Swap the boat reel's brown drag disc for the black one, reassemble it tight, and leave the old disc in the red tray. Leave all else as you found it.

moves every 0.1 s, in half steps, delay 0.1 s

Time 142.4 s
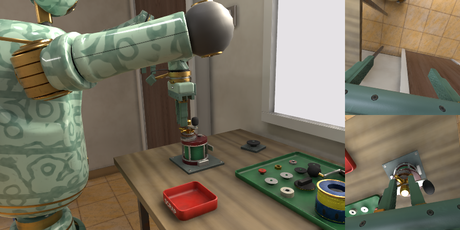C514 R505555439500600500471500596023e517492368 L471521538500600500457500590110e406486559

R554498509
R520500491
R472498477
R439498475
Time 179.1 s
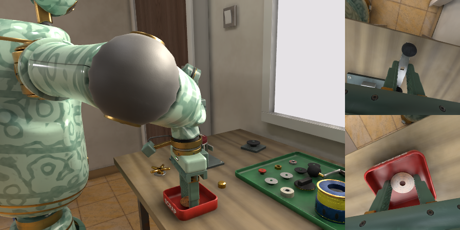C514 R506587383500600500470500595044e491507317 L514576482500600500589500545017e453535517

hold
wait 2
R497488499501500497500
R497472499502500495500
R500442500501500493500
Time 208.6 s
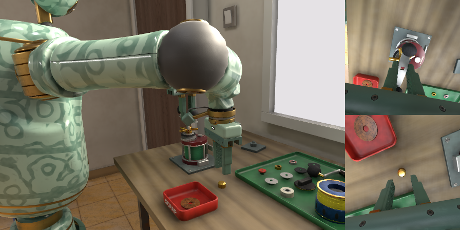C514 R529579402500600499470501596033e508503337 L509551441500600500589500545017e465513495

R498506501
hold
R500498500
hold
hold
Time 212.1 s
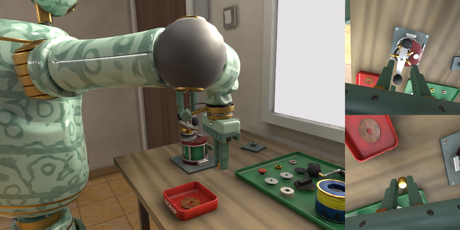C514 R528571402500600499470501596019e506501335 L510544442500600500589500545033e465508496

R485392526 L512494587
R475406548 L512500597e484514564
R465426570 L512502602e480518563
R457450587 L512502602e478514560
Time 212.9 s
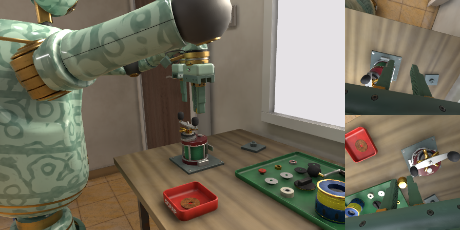C514 R516542427500600498471502596019e513486355 L514542478500600499589500545033e458510518

R471526559 L501498513
R484538533 L498498501
R495542513
R498534501
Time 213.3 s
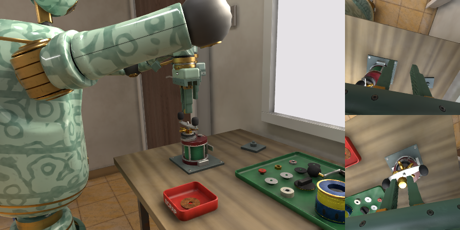C514 R509547440500600498471502596019e516488368 L514542482500600500589500545033e457510520

R499516498
hold
hold
R500504500
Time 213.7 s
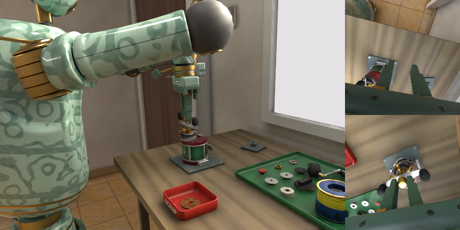C514 R509551440500600499471501596019e517491369 L514542482500600500589500545033e457510520

R500510500
R500514500
R500512500
hold
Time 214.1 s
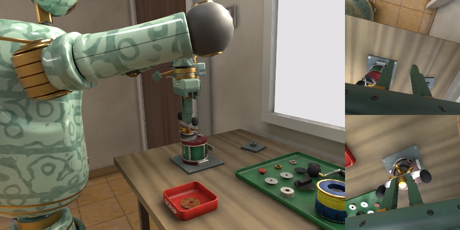C514 R509554440500600499470501596019e517492369 L514542482500600500589500545033e457510520

hold
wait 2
R497500499500500500510
R497500499500500500504
hold
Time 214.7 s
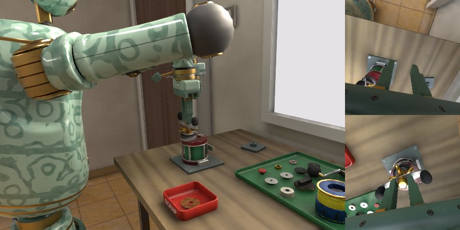C514 R509554440500600499470501596029e517492369 L514542482500600500589500545033e457510520

hold
R511500500
R529498501
R531498506
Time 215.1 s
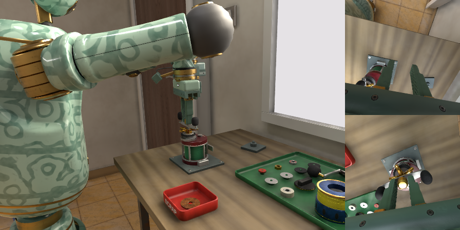C514 R510554440500600499470501596023e517492369 L514542482500600500589500545033e457510520

R515498513
R480498509
R442498493
R438500479
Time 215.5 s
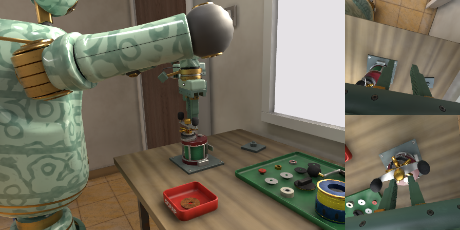C514 R513554442500600499471501596024e517492371 L514542482500600500589500545033e457510520

R464498479
R510498489
R555500506
R559500520
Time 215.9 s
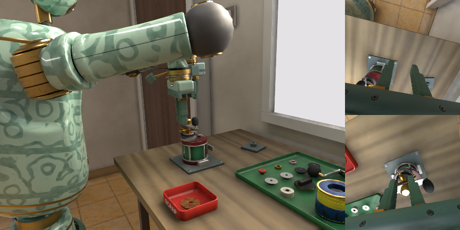C514 R506554438500600499470501595023e517492367 L514542482500600500589500545033e457510520

R533500520
R487500510
R442498493
R438498479
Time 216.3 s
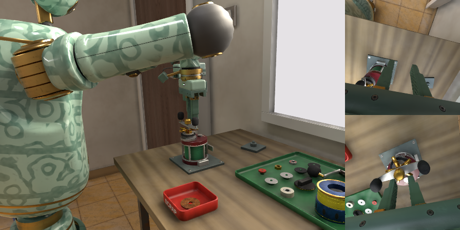C514 R513554442500600499471501596023e517492371 L514542482500600500589500545033e458510520

R466498478
R512500488
R553500507
R559500520
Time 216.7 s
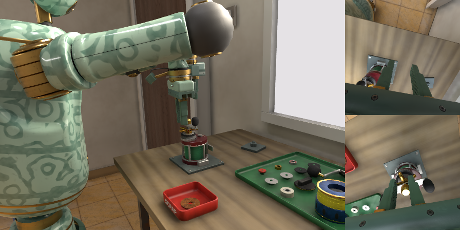C514 R506554438500600499470501595023e517492367 L514542482500600500589500545033e457510520

R533500520
R485498511
R443498494
R438498479
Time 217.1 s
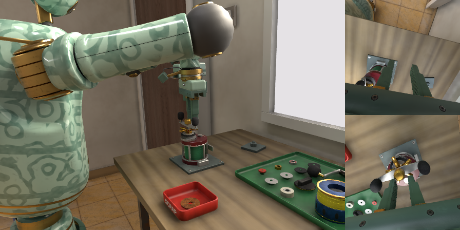C514 R513554442500600499471501596024e517492371 L514542482500600500589500545033e458510520

R464498479
R512500488
R554500505
R558500518
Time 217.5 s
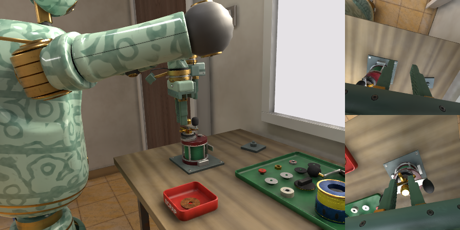C514 R506554438500600499470501596023e517492368 L514542482500600500589500545033e457510520

R531500521
R488500512
R445498494
R438498479
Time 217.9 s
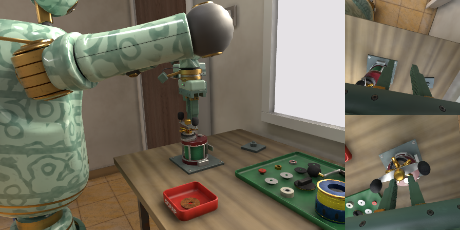C514 R513555442500600499471501596024e517492371 L515542482500600500589500545033e458510520

R464498477
R510498489
R555500506
R559500520
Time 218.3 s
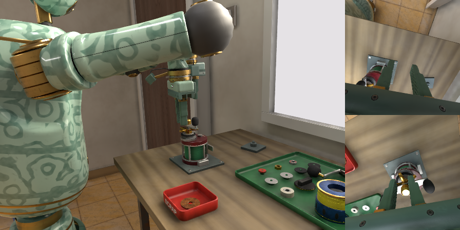C514 R506554438500600499470501596023e517492367 L514542482500600500589500545033e457510520

R533500520
R487500510
R445498494
R439498481
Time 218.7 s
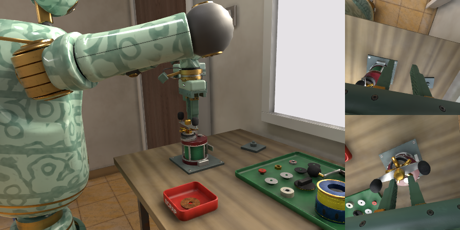C514 R513555442500600499471501596023e517492371 L515542482500600500589500545033e458510520

R464498479
R510500487
R554500505
R559498520
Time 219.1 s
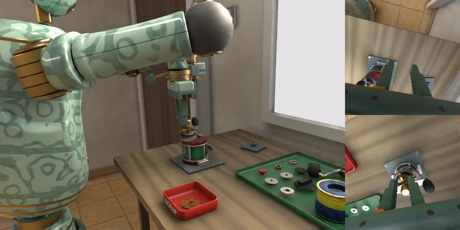C514 R506555438500600499470501596023e517492367 L514542482500600500589500545033e457510520

R533500520
R487500510
R445498494
R439498481
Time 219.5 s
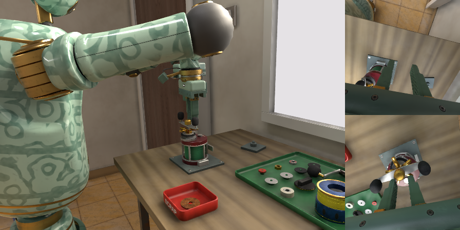C514 R513555442500600499471501596023e517492371 L515542482500600500589500545033e458510520

R466498478
R510498487
R553500505
R559500520
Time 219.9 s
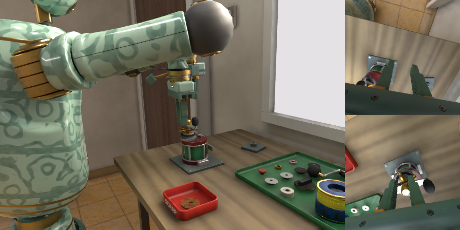C514 R506555438500600499470501596023e517492367 L514542482500600500589500545033e457510520

R534500522
R488498512
R444498492
R438498479
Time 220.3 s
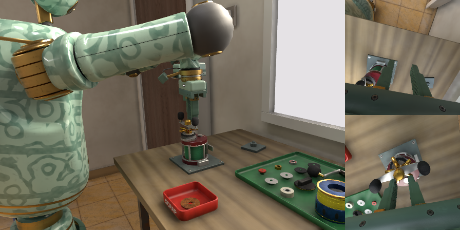C514 R513555442500600499471501596024e517491371 L515542482500600500589500545033e458510520

R464498479
R512498488
R554500505
R561500515
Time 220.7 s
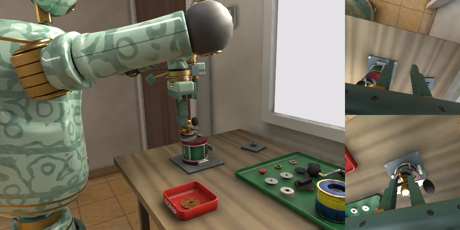C514 R506555438500600499470501596023e517491368 L514542482500600500589500545033e457510520

R540500506
hold
hold
hold
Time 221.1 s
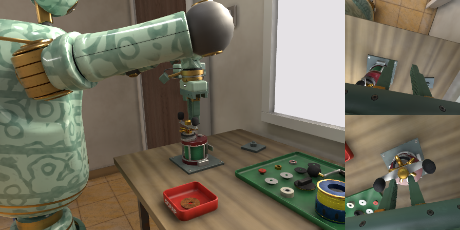C514 R515555440499600499470501596023e517491369 L515542482500600500589500545033e458510520

hold
hold
R498500501
hold
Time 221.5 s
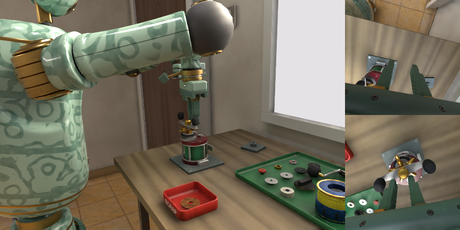C514 R514555440500600499471501596023e517491369 L514542482500600500589500545033e457510520

hold
hold
R495500509
R488500516
R459498505
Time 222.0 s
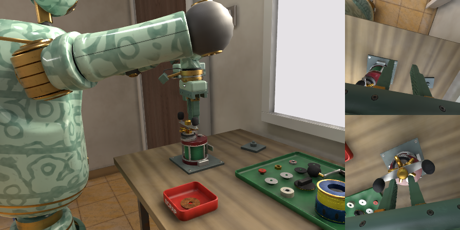C514 R514555441500600499470501596023e517491370 L514542482500600500589500545033e457510520

R436498484
R438500473
R476498480
R532498499
